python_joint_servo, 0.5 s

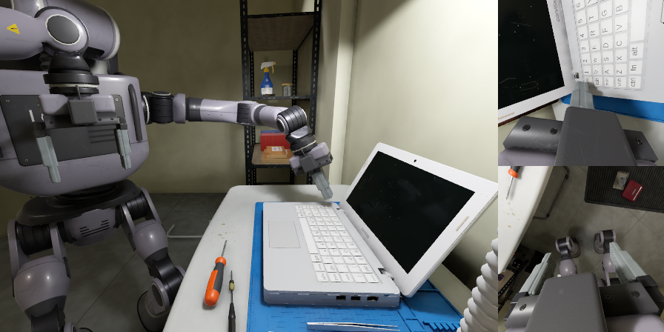R joints 104 11 -83 99 105 -97 89, 359 -4 195, 0 0 -100, 0 -100 0, 94. L joints 77 64 -79 88 63 -70 -39, 557 456 66, 43 19 -88, -81 -36 -47, 0. Torso joints 208. Camera 828 -48 298, -72 63 -28, 66 75 -3
right.servo_j([1.819, 0.194, -1.455, 1.722, 1.838, -1.692, 1.559])
right.gripper.move(0.094)
left.servo_j([1.337, 1.122, -1.378, 1.532, 1.098, -1.219, -0.682])
left.gripper.move(0.000)
torso.move(0.208)

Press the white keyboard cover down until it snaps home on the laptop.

right.servo_j([1.818, 0.192, -1.456, 1.717, 1.838, -1.692, 1.557])
left.servo_j([1.282, 1.087, -1.388, 1.421, 1.060, -1.106, -0.716])
